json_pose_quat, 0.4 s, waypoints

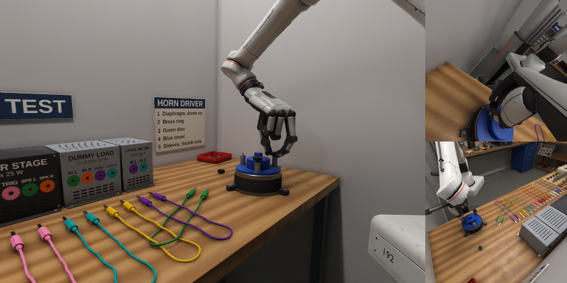R 261 -452 912, -1 -1 -100, -74 67 0, 15, tips 17 48 176, 34 82 177, 8 85 177, -14 59 80, -31 59 73. Base. Camera 422 260 1038, 4 -99 -14, -100 -4 0
{"arm": {"position": [0.261, -0.452, 0.912], "rotation": [0.007, 0.403, -0.915, 0.001], "gripper": 0.015, "thumb": [0.017, 0.048, 0.176], "index": [0.034, 0.082, 0.177], "middle": [0.008, 0.085, 0.177], "ring": [-0.014, 0.059, 0.080], "little": [-0.031, 0.059, 0.073]}, "base": [0.000, 0.000, 0.000]}

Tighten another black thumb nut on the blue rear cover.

{"arm": {"position": [0.259, -0.451, 0.912], "rotation": [0.002, -0.029, -1.000, -0.001], "gripper": 0.000, "thumb": [0.025, 0.071, 0.168], "index": [0.032, 0.073, 0.174], "middle": [0.008, 0.076, 0.173], "ring": [-0.014, 0.062, 0.079]}, "base": [0.000, 0.000, 0.001]}
